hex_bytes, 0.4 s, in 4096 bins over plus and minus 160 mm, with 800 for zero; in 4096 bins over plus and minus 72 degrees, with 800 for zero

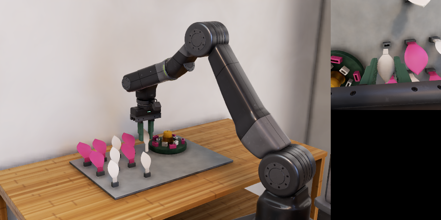R -68 515 1435, 0 100 0, -82 0 -58, 31. Base. Camera 1430, 0 27 96, 100 -1 0

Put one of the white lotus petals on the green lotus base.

6C64DF4F18017E9B07BE7800800800
